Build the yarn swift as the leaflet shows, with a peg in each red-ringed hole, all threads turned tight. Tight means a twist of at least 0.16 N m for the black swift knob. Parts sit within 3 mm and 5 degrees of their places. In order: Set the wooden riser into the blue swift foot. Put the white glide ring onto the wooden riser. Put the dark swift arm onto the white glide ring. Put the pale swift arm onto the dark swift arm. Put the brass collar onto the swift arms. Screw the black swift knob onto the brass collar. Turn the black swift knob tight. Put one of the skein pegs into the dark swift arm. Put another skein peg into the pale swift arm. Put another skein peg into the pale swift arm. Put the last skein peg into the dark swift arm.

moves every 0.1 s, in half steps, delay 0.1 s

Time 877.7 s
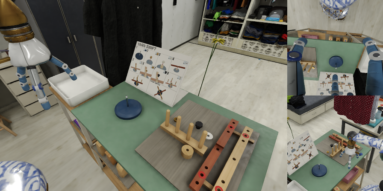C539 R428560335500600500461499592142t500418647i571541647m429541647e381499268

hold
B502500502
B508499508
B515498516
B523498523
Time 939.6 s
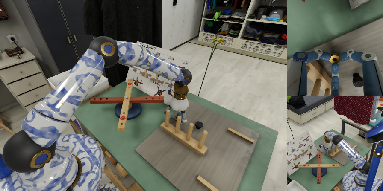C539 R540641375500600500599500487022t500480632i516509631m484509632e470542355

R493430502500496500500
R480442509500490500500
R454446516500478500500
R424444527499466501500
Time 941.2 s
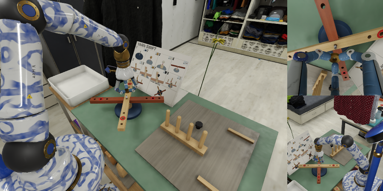C539 R475613398501600500572500569022t500480632i516509632m484509632e430512342

R493504502
R497502500500498500500
hold
hold
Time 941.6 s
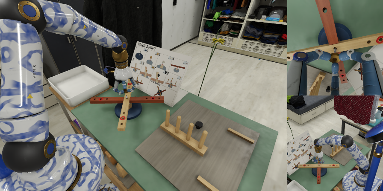C539 R473614399500600500570500572022t500480632i516509632m484509632e430512342

R501506499498500490500
R500514500495500482500
R499524501495500476500
R501530501495500476500
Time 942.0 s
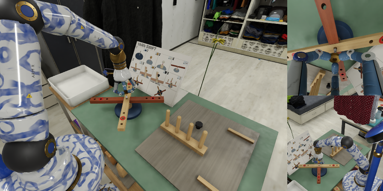C539 R474617399511599497569494572022t500480632i516509632m484509632e426513344

R500528500498500484500
R499522501
R500522500
R500522500i494495496m506495496
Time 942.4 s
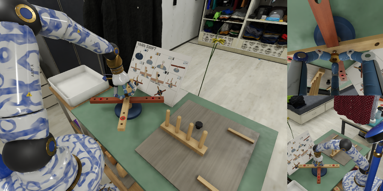C539 R474622399518598496569490572022t500480632i516509632m484509632e423515347

R500518500
R499514499
R500508500
R500502500
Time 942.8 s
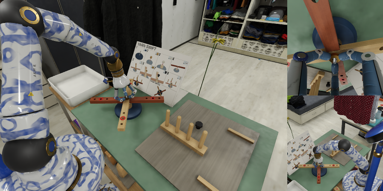C539 R474626399518598496569490572022t500480632i516509632m484509632e424516348

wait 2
R500500500499500499500t500504498i496496497m505496497
Rt500501499i498499499m502499499
Rt500499500i501500500m499500500
Rt500498500i501501500m499501500
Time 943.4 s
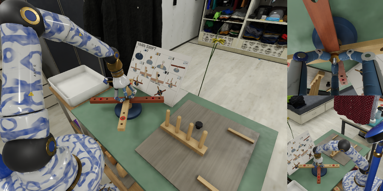C539 R474626399519598496569490572022t500479632i516509632m484509632e423516348

Rt500498500i502501500m498501500
Rt500497500i502501500m497502500
Rt500495500i505503500m494503500
Rt500497500m495503500
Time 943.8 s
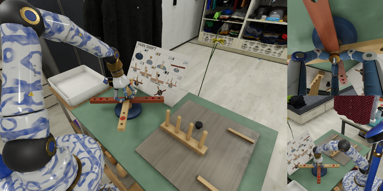C539 R474626399518598496569490572029t500475632i519511632m481511632e423516348

hold
hold
R501498499
R501492499
R500486500
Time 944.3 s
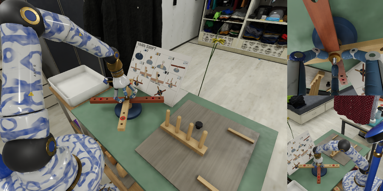C539 R474625399518598496569490572035t500474632i522513632m478513632e423516348

R500478500
R500472500
R500476500
R500484500
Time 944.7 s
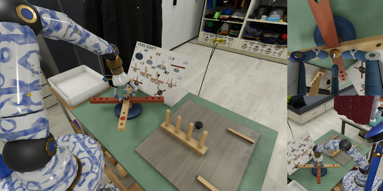C539 R474620399518598496569490572035t500474632i522513632m478513632e423514345

hold
hold
hold
Rt500498502i502502502m498502502
Rt500487510i513507511m488507511
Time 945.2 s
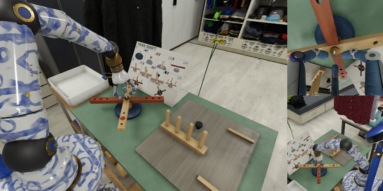C539 R474619399518598496569490572035t500474632i522513632m478513632e423514345

Rt500471515i530517516m470517516
Rt500458512i540523512m460523512
Rt500458505i536521504m464521504
Rt500474499m478513498
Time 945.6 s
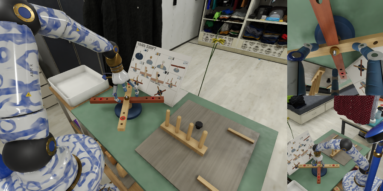C539 R474619399518598496569490572110t500439648i555532649m444532649e423514345

Rt500486498i510506498
hold
hold
R500488500t500510500i496498500m505497500
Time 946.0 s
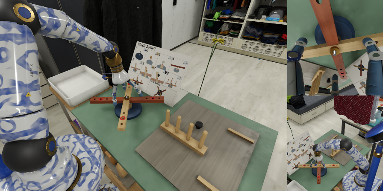C539 R474619399518598496569490572142t500418647i571541647m430540647e423514345

R501476499t500513500i491495500m510494500
R507464498t500512500i490494500m510494500
R514456500t500508499i491495499m509495499e501490487
R532456498500496503500t500506500i491495500m510495500e513494493
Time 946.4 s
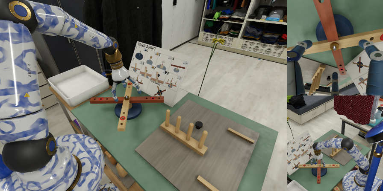C539 R476612399518598496569490572121t500432647i560535647m441534647e423512342

R555464497499492504500t500505500i491495500m510494500
R581474494499490507500t500505500i490494500m511494500
R597482491499488507500t500506500i491495500m510494500
R607490487500488506500t500507500i491494500m510494500
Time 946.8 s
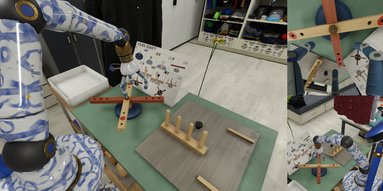C539 R489606398515599496564493576101t500438647i550529647m452528647e429512343

R610498484501488504500t500508500i490494500m510494500
R606504477501488504500t500508500i490494500m510494500
R596508475500490503500t500508500i490494500m510494500
R583510474500492503500t500508500i489494500m510494500
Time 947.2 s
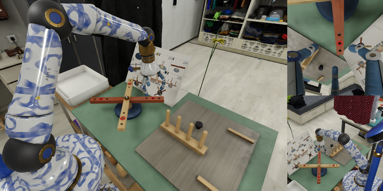C539 R512606394511599497557496582077t500448647i539522647m463521647e443517347

R570512476500492503500t500510500i490495500m505498500
R562510476500492503500t500512500i495497500m505497500
R557512475501492501500t500512500i496498500
R562514470501494501500t500501499i497498499m503498499
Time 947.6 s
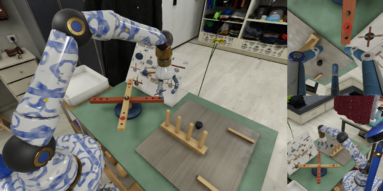C539 R528609388508600498552498586054t500462647i529517647m472516647e457523348

R567516465500494503500t500503499i492496498m507496498e547528500
R576522456501490504500t500505500i499500500m501500500e557536496
R582528449501488504500t500505499i497498499m503498499e566540486
R587534442501488504500t500507499i495497498m505497498e572544480
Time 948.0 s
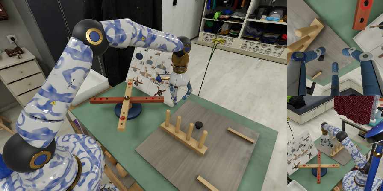C539 R544614379505600499546499589045t500467646i525515646m475515646e470531346

R582540440501488504500t500499500i502501500m498501500
R574542443501490504500t500500501i504502501m496502501
R561544451501490504500
R545542462501492501500m497502501
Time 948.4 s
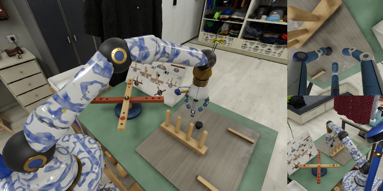C539 R560623367500600499538500592046t500468646i526515646m474515646e485542341

R529538473501494501500
R515530484
R508520494501498499500
R501510499
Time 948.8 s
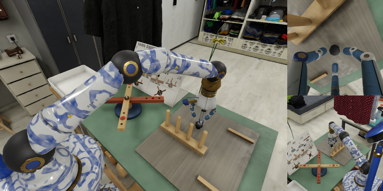C539 R564629363499600500535500594047t500468647i527516646m472516646e489547339

R500502500
hold
hold
R500508500
R503518500
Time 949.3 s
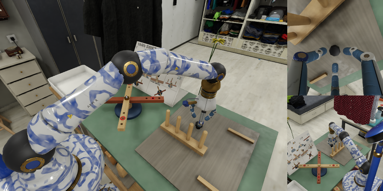C539 R565631363500600500535500594048t500468647i527516646m472516646e489547339

R503528500
R503532500
R500528500
R500518500
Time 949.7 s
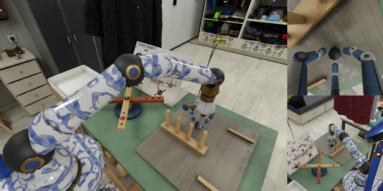C539 R565637363500600500535500594048t500468647i527516646m472516646e491550339

R500508500
hold
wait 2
Rt500505500i496498500m504498500
hold
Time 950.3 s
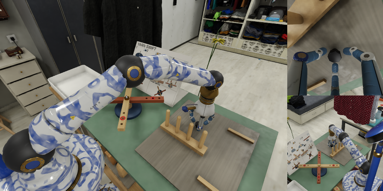C539 R565638363500600500535500594048t500468647i527516646m472516646e491551340

Rt500505500i496498500m504498500
Rt500505500i496498500m504498500
Rt500505500i496498500m504498500
Rt500505500i496498500m504498500
